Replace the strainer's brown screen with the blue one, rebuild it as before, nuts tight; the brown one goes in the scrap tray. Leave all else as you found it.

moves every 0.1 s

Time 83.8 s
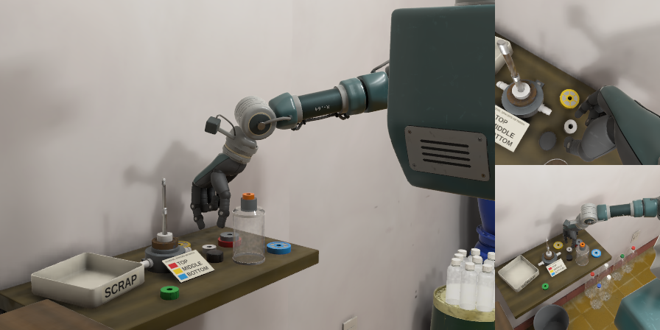C511 R482588556502595468422522559021t515522624i515573626m506543574r490540566l479539560e583523571

R500509502498487514500
R500508501498488514500
R500508500498489513500
R501507499499491510500
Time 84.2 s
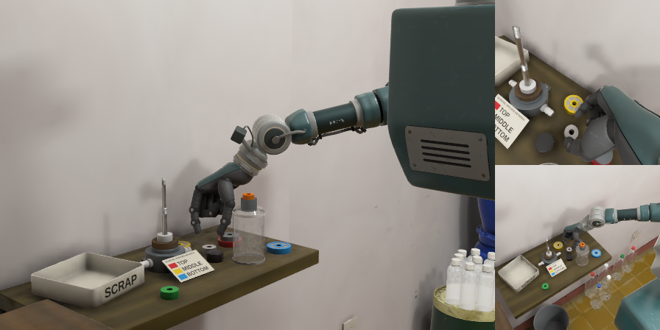C511 R481592557488593464409504541021t515522624i515572626m506543574r490540566l479539560e590528571

R501505500500494507500
R500502499500497504500
hold
R500499498
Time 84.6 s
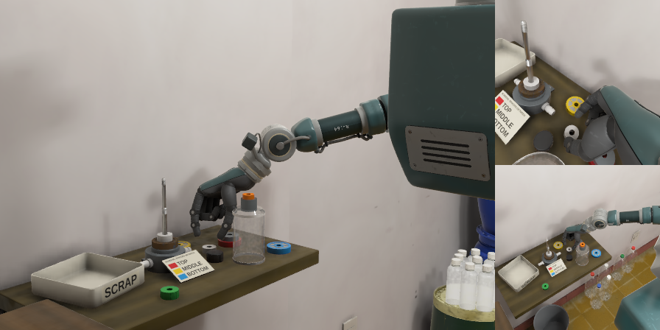C511 R481593558484591463407498536021t515522624i515572626m506543574r490540566l479539560e592530571

hold
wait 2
R501507499e497500500
R501515499
R500517499
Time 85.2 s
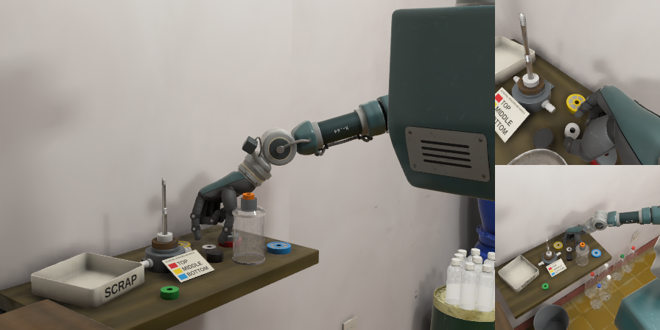C511 R481596558484591463407498536021t515522624i515572626m506543574r490540566l479539560e592530571

R500513499t500502500i500496500
R500507498t500508500i500493500
R500503498t500510500
Rt500504500i501493500
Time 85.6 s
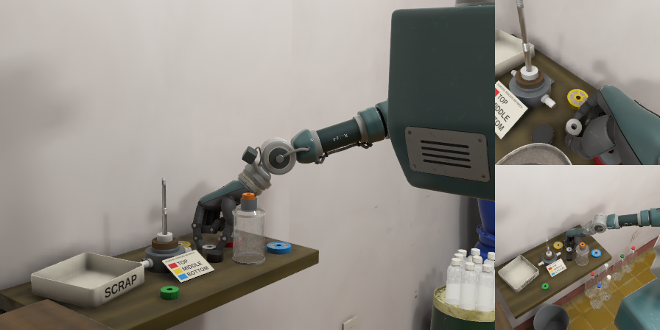C511 R481600558484591463407498536013t515527625i515567626m506543574r490540566l479539560e591532570

Ri500497499
Rt500506498i501489497m500500499r500500499l500500499
Rt501515496i502484495m500500497r500500497l501500497
Rt501521493i503480493
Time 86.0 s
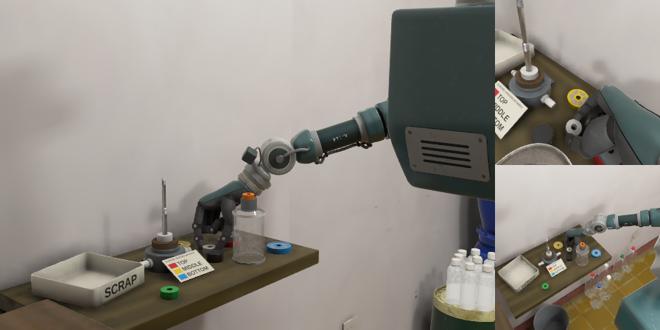C511 R481600558484591463407498536012t515527624i515565625m506543573r490540565l479539559e591532570

Rm500500497r500500497
R500498498t501521493m500500497r500500497l501500497
R500491498t502520494m500500497
R499483499500501500500m500500497r500500497
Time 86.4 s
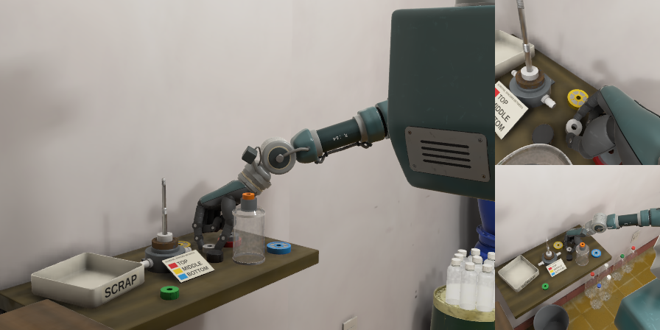C511 R481599558484591463407498536011t515528624i515564625m507544569r490540561l479539555e591532571

R494479500500504500500m500500497r500501497l500500498
R487481500500509500500
R480487501500513500500m500500497r500501498l500501498
R476492502500515500500
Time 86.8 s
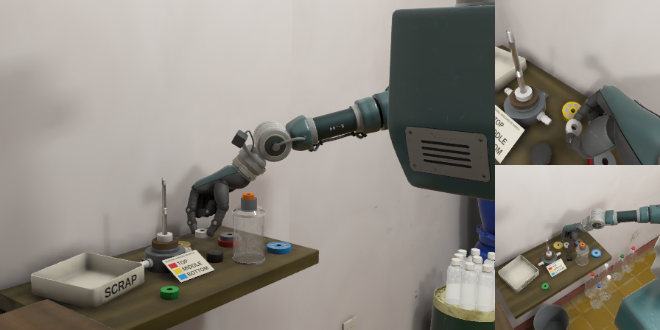C511 R476592559480591465411498546011t515528624i515564625m507544566r490541558l479539553e588529571

R476495503500516500500m500501498r499501498
R478495502500515500500
R484496501501511500500m500501498r500501499l500501499
R489497500501508500500
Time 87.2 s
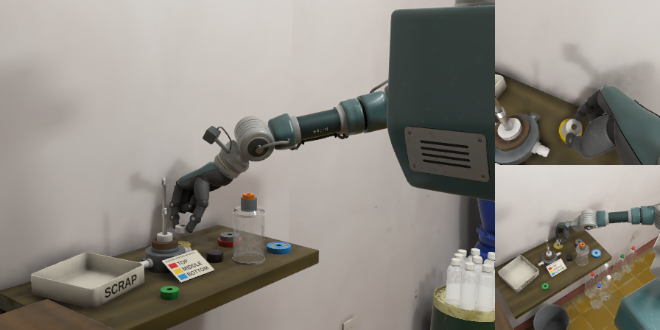C511 R467590560474591469422499563011t515528624i515564625m507545564r490541557l479540552e581531569

R495498500
Rr499501499l500501499
hold
hold
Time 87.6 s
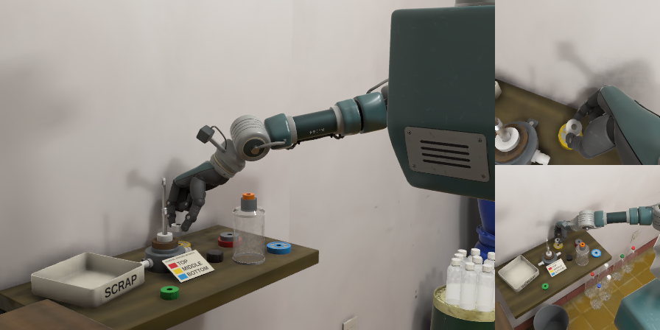C511 R465590561472591470425499566012t515528624i515564625m507545562r490542556l478542551e580532568

R500509499
R499517499
R499519499
R500514499t501516496i502485496
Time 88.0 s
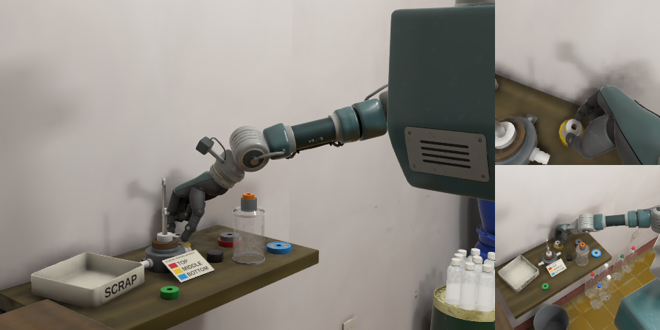C511 R465596561473591470425499566012t515528624i515564625m507545562r490542556l478542551e579534567

R500508498t501505499i501495499
R500504498t500499500i500501500
R500499498i500501500
Rt500498500i500501500
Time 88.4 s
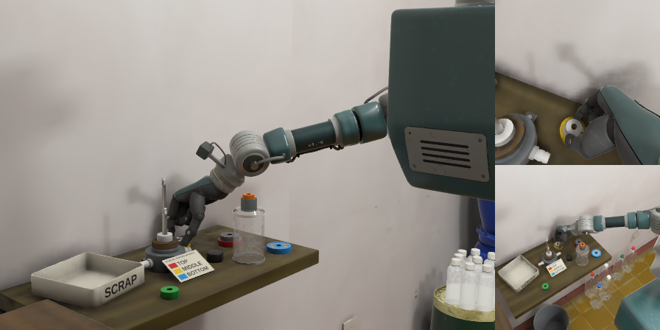C511 R465597561472591470425499566014t515526624i515567626m507545562r490542556l478542551e579535567

R500498499t500498500i500502500
Rt500495500i500505500m500500502r500499502l500499501
Rt500496500m500499506r501497503
R500499498t500498500i500503500m500498507r500499506l501498505
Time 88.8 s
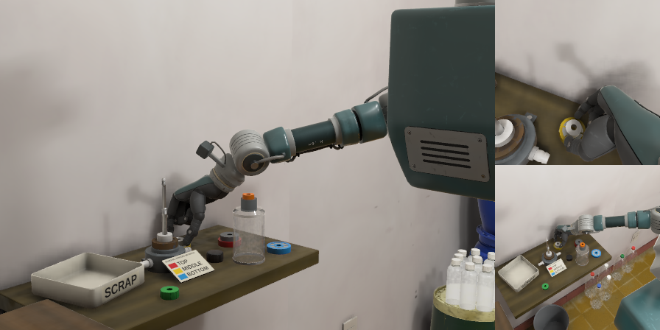C511 R465597561472591470425499566020t515522624i515571626m507544566r490540558l478541552e579535567

Rm500499507r500499504l501499504
Rm499500506r500500503l501499506
R500499498r500501504
Rl500499504
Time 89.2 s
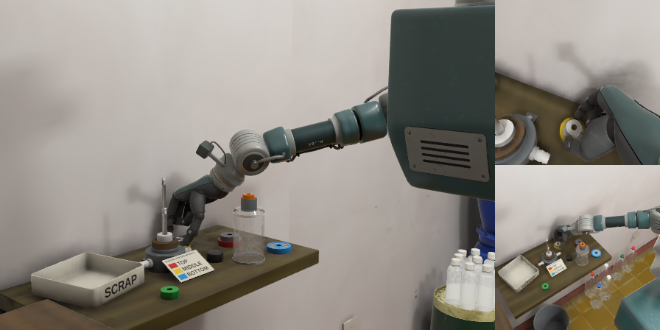C511 R465597561472591470425499566020t515522624i515572626m506543573r490541563l479539558e579535567

Rm500500502r500500503l500500502
hold
Rr500499501
hold
R500494498
R500485498
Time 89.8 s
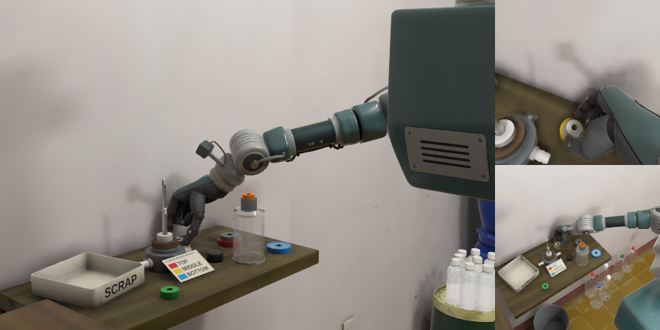C511 R465596561472591470425499566020t515522624i515572626m506543574r490540566l478539559e579535567

R500476494500499500500
R499470487500496500500
R497471476500491500500t500502500i500496500
R495478466500486500500t500509498i501490498m500500498r500500499l501500499
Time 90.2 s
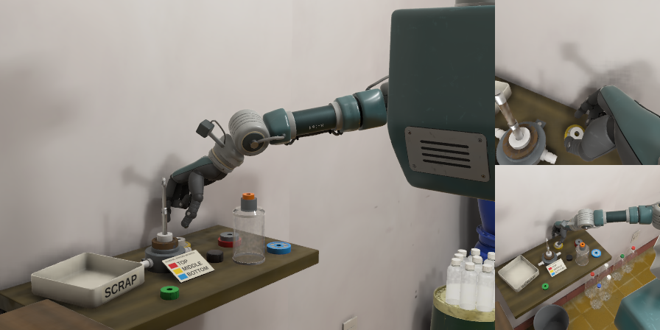C511 R465585556474591469421498561020t515523624i515571626m506543574r490540566l478539559e579530569

R494487459500483500500t500503499i500496499m500501500r500500501l501500500
R493490459500483500500t500499500i500501500
R494492465500485500500r500500501l500500501
R496493474500489500500m500500501
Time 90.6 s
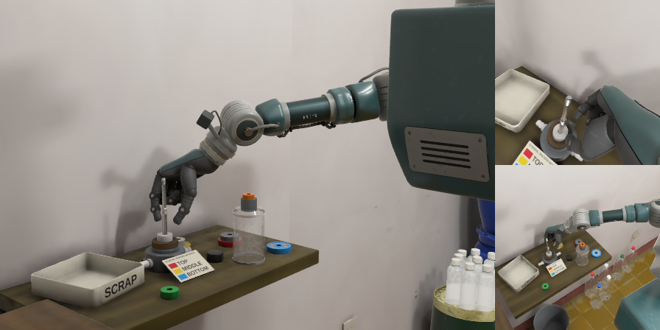C511 R462581540482591464409498541016t515525624i515569625m506544574r490540566l479539560e574527568

R498496484500494500500
R500498492
hold
hold
